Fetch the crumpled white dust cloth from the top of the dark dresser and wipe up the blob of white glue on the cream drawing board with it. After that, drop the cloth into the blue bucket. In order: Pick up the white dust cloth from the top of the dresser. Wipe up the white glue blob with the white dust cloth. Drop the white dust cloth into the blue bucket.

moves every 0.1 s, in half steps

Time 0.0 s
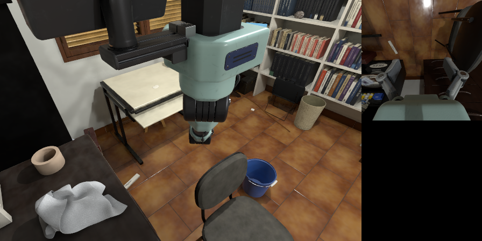C539 R525685484500600500563500423096e520651411

hold
R500496500
R500490500e500490500
R500478500e500478500
R500468500e500466500
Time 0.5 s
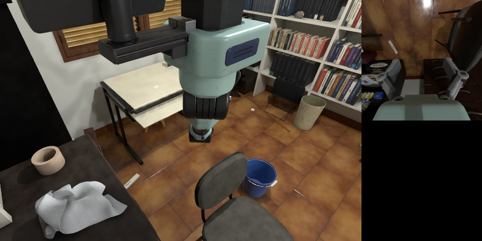C539 R525681484500600500563500423096e520648411

R500460500e500460500
R500452500e500456503
R499446502e500454503
R499454502e500456503
R500458500e500458500
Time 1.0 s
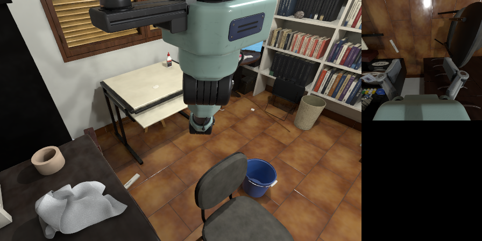C539 R525669484500600500563500423096e520637412

R501460498e500460500
R500462500e500460500
R500460500e500460500
R500462500e500460500
R500458500e500458500
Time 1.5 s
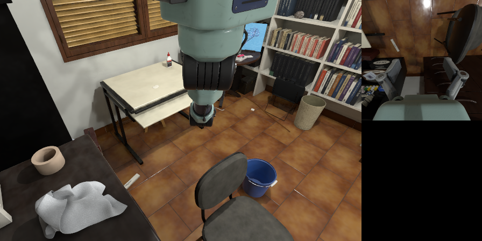C539 R525658484500600500563500423096e520626412

R500458500e500458500
R500460500e500460500
R500460500e500460500
R500460500e500460500
R500460500e500460500
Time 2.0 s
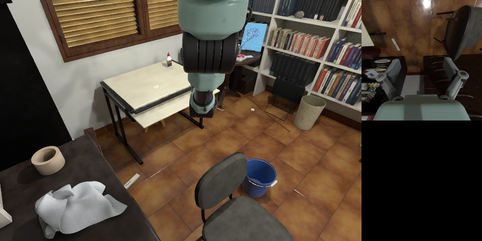C539 R525647484500600500563500423096e520615412

R500462500e500460500
R500462500e500460500
R500460500e500460500
R500460500e500460500
R500460500e500460500
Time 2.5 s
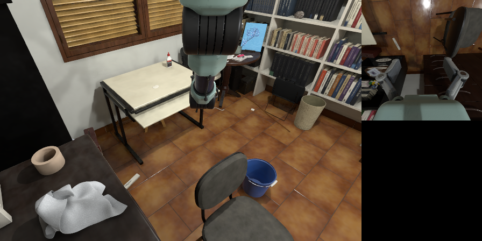C539 R525636484500600500563500423096e520604412

R500468500e500462497
R500478500e498466496
R500486500e500480497
hold
hold
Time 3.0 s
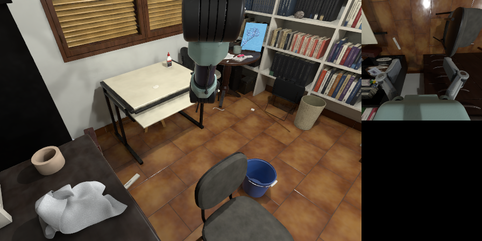C539 R525632484500600500563500423096e520597411

R500498500
hold
hold
R486502486504492501500
R470506467507482501500
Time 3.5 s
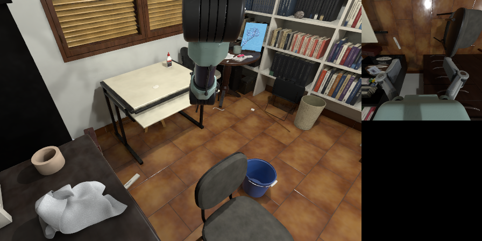C539 R523632482500600502567502425096e519598410

R455512448509474502500
R450512442510470503500
R443510434510466503500
R442508432509464505500
R442506430506464505500
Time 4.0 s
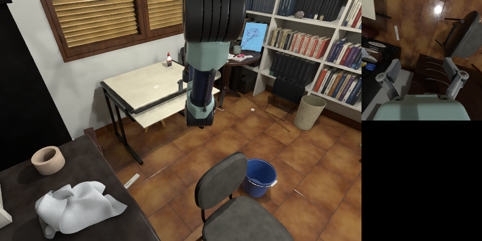C539 R509634465495599511586510449096e515607390

R442506430505466504500
R439504427506464505500
R440502428506464505500
R441500427503464505500
R439500427503462505500
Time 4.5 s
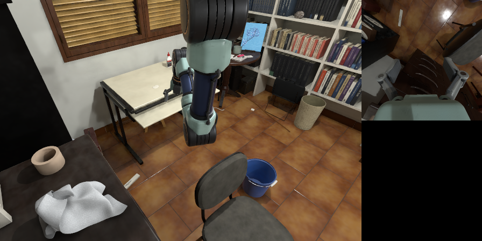C539 R493634445487598514597515481096e514612372

R440498428503462505500
R443496428502464504500
R443494428500464506500
R444494429502464507500
R446494431502464507500
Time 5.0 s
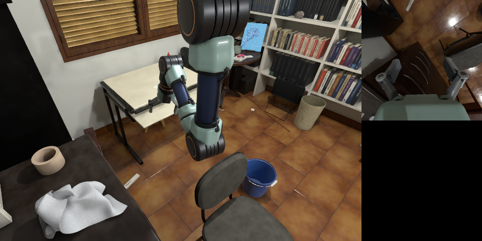C539 R478633425479597511597519515096e518612358

R446494428502462504500
R449492430502464504500
R450492429502464507500
R450490426502462507500
R453490426500462506500
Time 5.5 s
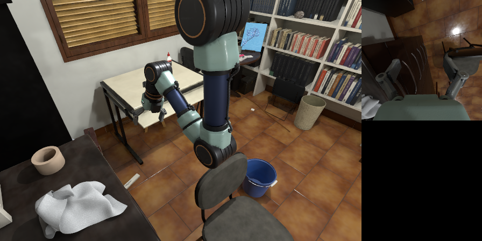C539 R466631407473596507587521544096e525611352

R454490427500464506500
R457490427502464507500
R459488428502464507500
R458488425503462505500
R460486424504462508500
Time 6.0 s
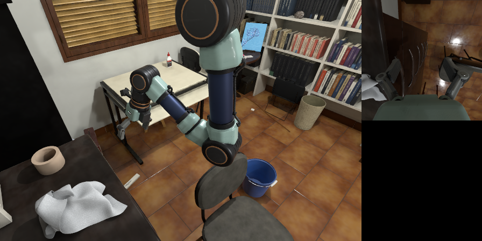C539 R454627385468595500564522574096e530611353

R464486422504464508500
R465484421502464507500
R465482421502462507500
R468482420504464508500
R469482419502464510500
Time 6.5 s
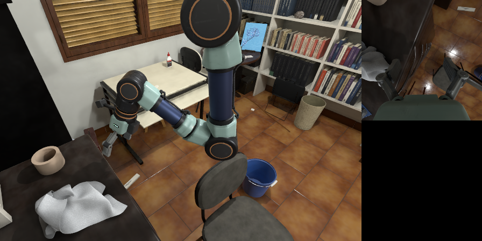C539 R445623364463592493534521592096e530611359

R472480419502464510500
R475478416502464510500
R476476411504464511500
R479476414504464511500
R480474412504464511500
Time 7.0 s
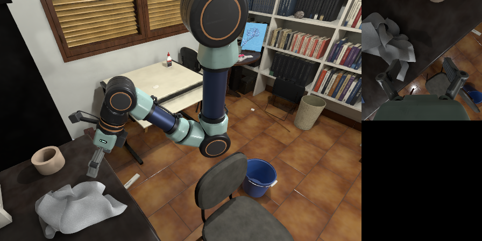C539 R439616341458589484501518598096e523612363

R481470411504466511500
R484468413504466511500
R486468417504468511500
R487472432505472510500
R490478453505480507500
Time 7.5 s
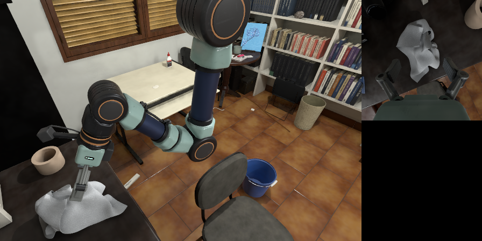C539 R436608320455586477472511595096e512612359

R496488473500488503500
hold
R498500499
hold
R498502499
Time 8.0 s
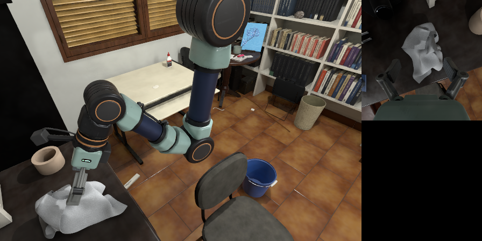C539 R436607318455586475469511594096e509612358

R487514494
R473528488501500498500
R466538484503502497500
R466544484504502495500
R472544487502500494500
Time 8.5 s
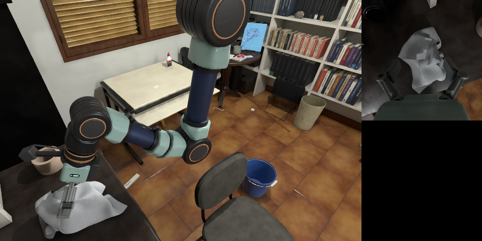C539 R428617314458588478470510595096e507612357

R475542489502500494500
R479540490
R484536491501500498460
R491528495501500498460
R497516497500500500460
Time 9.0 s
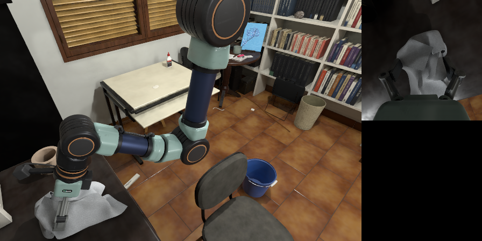C539 R424625312460589479470509595091e506611356

R501506498500500500490
R500502500500500500490
R500500500500500500490
R500500500500500500490
R500500500500500500490
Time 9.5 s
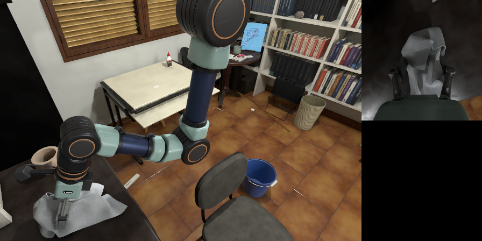C539 R424626312460589479470509595070e506611356

R500500500500500500490
R500500500500500500490
R500500500500500500490
R500500500500500500490
R500500500500500500490
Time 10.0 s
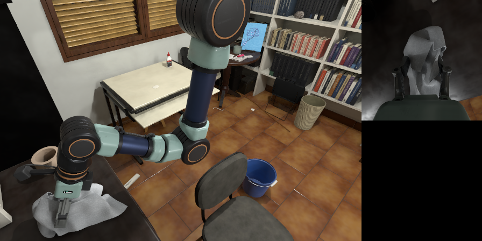C539 R424626312460589479470509595059e506611356

R500500500500500500490
hold
R500500500500500500490
R500500500500500500490
R500500500500500500490
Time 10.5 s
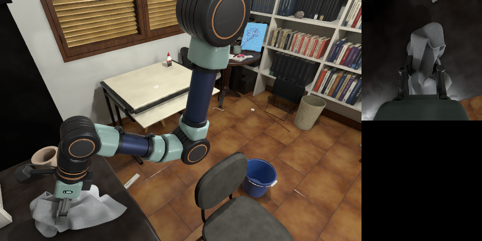C539 R424626312460589479470509595038e506611356

R500500500500500500490
R500500500500500500490
R500500500500500500490
R500500500500500500490
R500502500500500500491
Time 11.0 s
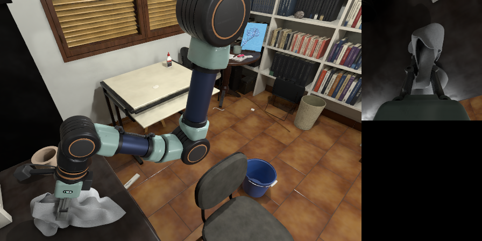C539 R424626312460589479470509595014e506611356

R500502500500500500492
R500502503500500500493
R500502503500500500494
R502504501502500501495
R500504500503500500495
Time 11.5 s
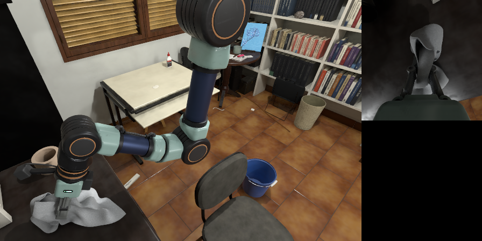C539 R424626312460589478470510595009e506611356

R499504502501500498495
R499504502
hold
R500502503
R500484503500500503500
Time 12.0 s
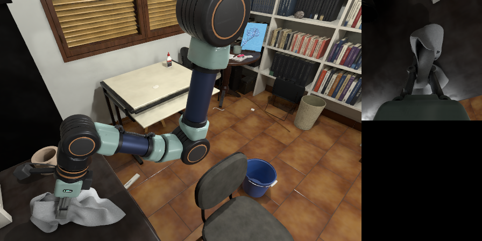C539 R424625312460589478470510595009e506611356

R499462502498500509500
R502438501494500513500
R506422502491500516500
R513418506491500516500
R522420508494500513500
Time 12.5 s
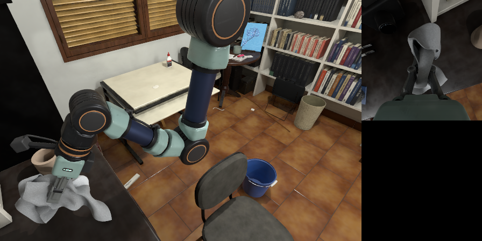C539 R426609313450582473469512594008e505611356

R523436509
R521454510500500500500
R512476505
R504492501
hold
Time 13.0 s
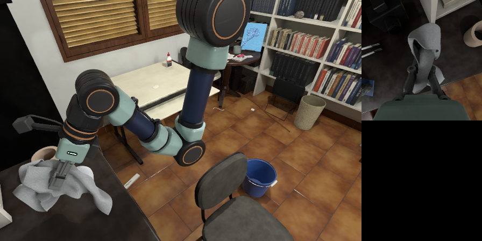C539 R430598315448581472468512594008e502611354

hold
B499500499
B493497496
B483491490
B472485483
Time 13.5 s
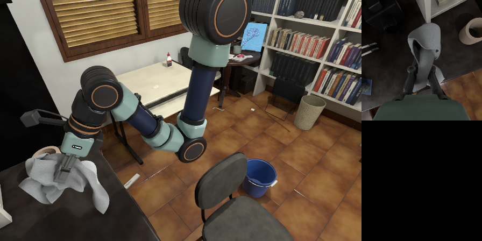C539 R431598322448581474470512595008e504611358

B462480477
B452476471
B447474468
B444473466
B443472465
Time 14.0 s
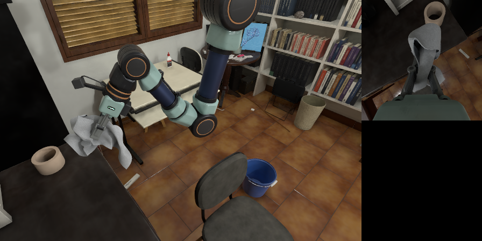C539 R440598359445581479481512597008e516611385

B445473466
B448474468
B456478473
B464482478
B473487484
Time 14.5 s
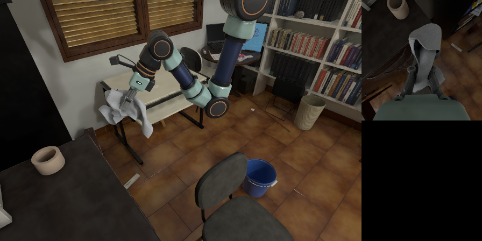C539 R453598392443581485491512599008e531611411

B485493491
B495496495
B500493493
B501486485
B500477474
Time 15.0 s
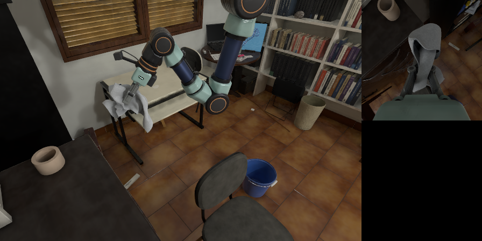C539 R451598401442581488496512599008e532611418

B499468464
B498460456
B497453449
B497447441
B497443436
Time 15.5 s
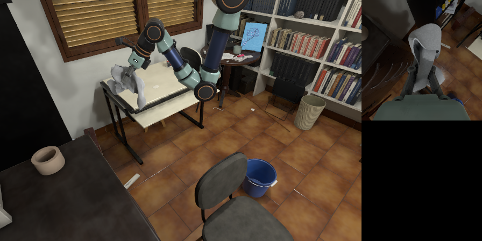C539 R442598442441581498514512598008e525611441

B496437429
B495434426
B495433425
B495431422
B495430422
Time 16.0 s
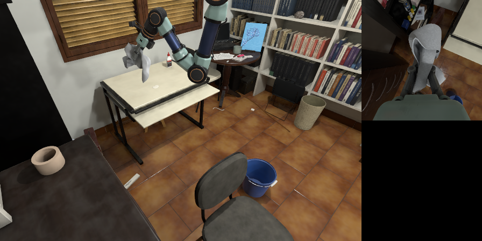C539 R442598507443581515541512590007e521611482

B495431423
B495432424
B495436428
B496440433
B497444437
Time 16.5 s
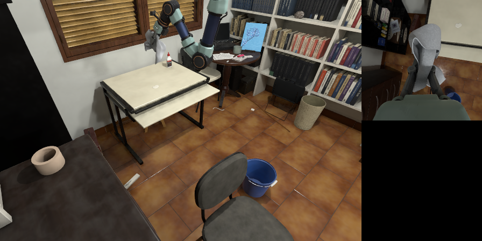C539 R458598561449581529562512577007e529611521

B497449443
B498458453
B499465460
B499472468
B499479477
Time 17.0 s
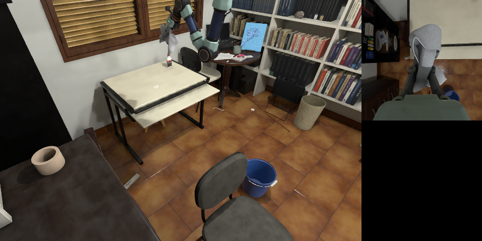C539 R476598596454581537575512565007e540611544

B500488487
hold
hold
hold
hold
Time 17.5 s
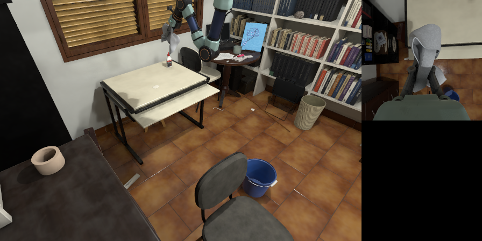C539 R479598600455581538576512564007e542611547

hold
hold
R500502500
R500508500e500508500
R500516500e498516501
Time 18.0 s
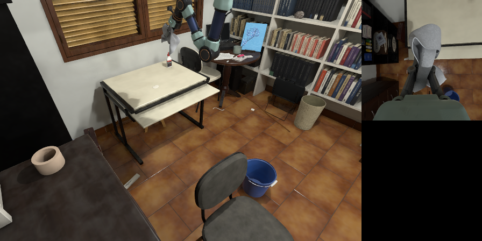C539 R479599600455581538576512564007e542611546

R500522500e498524501
R500526500e498528501
R500534500e498536501
R500540500e500542500
R500546500e504542498
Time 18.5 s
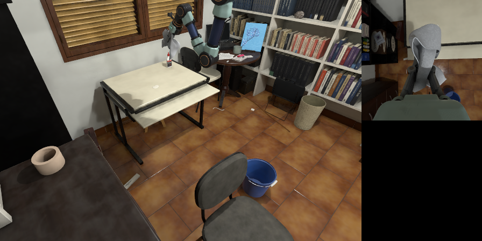C539 R479607600455581539576512564007e542620546

R500552500e508542493
R500548500e506542494
R502544499e504542498
R500540500e500542500
R500542500e500542500
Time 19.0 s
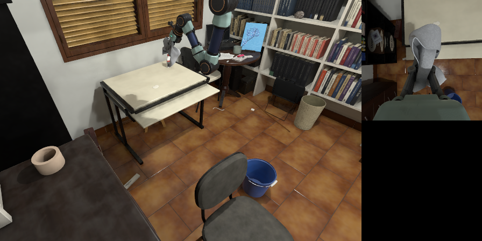C539 R479620600455581538576512564007e543631545

R500542500e500542500
R500538500e498540501
R500540500e500540500
R500540500e500540500
R500538500e498540501
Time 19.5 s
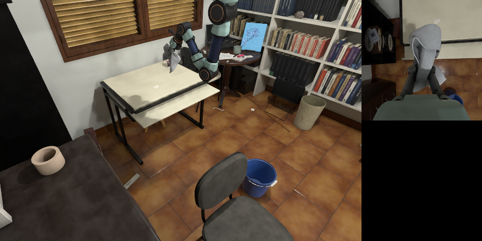C539 R479632600455581538576512564007e543642545

R500536500e496540502
R500540500e500540500
R500542500e502542499
R501540502e500540500
R500540500e500540500
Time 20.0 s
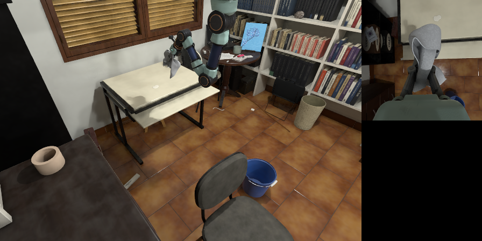C539 R479643600455581539576512564007e543653545

R500540500e500542500
R500540500e498540501
R500538500e498540501
R500538500e498540501
R500542500e502542499
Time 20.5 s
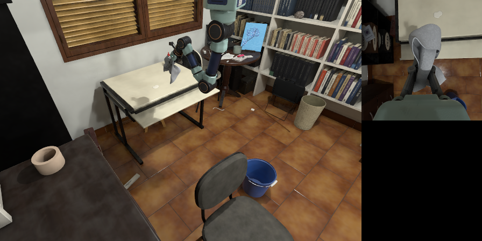C539 R479653600455581539576512564007e543664546

R500544500e502542499
R500540500e498542501
R500540500e500542500
R500540500e500542500
R500542500e500540500
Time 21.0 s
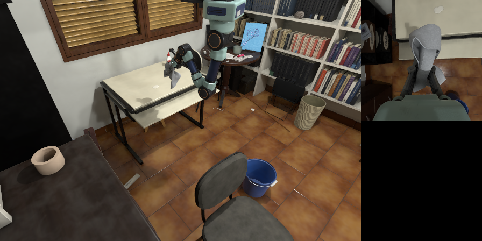C539 R479664600455581538576512564007e543676545

R500540500e498540501
R502540499e500542500
R500540500e500542500
R500540500e500540500
R500540500e498540501
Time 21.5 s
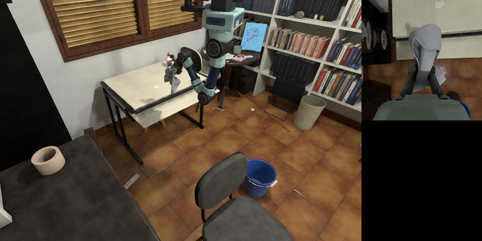C539 R479676600455581538576512564007e543687545

R500540500e498542501
R501542502e498542501
R500544500e500542500
R500542500e500542500
R500540500e500540500
